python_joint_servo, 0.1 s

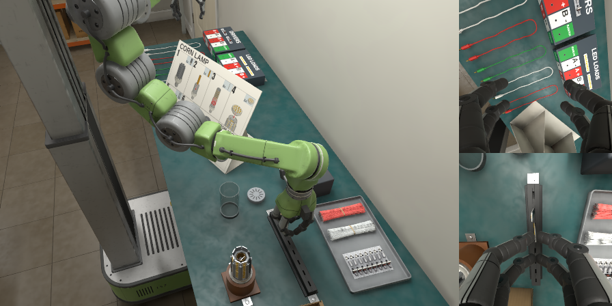R joints 44 0 40 61 136 126 92, 398 -506 872, 0 0 -100, 100 0 0, 0, tips 18 -8 147, 18 9 147, -18 7 147, -18 -7 147. L joints 44 -28 90 57 116 160 -134, 370 437 1039, 8 -7 -99, 92 -39 10, 80, tips 18 48 147, 18 -48 147, -18 -48 147, -18 48 147. Torso joints 791. Base. Camera 100 -925 1656, 21 66 -72, 95 -31 -1
right.servo_j([0.772, 0.002, 0.693, 1.064, 2.370, 2.192, 1.598])
right.gripper.move(0.000)
right.move_thumb(0.018, -0.008, 0.147)
right.move_index(0.018, 0.009, 0.147)
right.move_middle(-0.018, 0.007, 0.147)
right.move_ring(-0.018, -0.007, 0.147)
left.servo_j([0.761, -0.497, 1.563, 0.988, 2.027, 2.789, -2.336])
left.gripper.move(0.080)
left.move_thumb(0.018, 0.048, 0.147)
left.move_index(0.018, -0.048, 0.147)
left.move_middle(-0.018, -0.048, 0.147)
left.move_ring(-0.018, 0.048, 0.147)
torso.move(0.791)
base.move(0.000, 0.000, 0.000)

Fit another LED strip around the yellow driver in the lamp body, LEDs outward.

right.servo_j([0.773, -0.009, 0.725, 1.069, 2.343, 2.234, 1.570])
right.move_thumb(0.018, 0.007, 0.140)
right.move_index(0.018, -0.011, 0.137)
right.move_middle(-0.018, -0.010, 0.137)
right.move_ring(-0.018, 0.010, 0.137)
left.move_thumb(0.018, 0.049, 0.147)
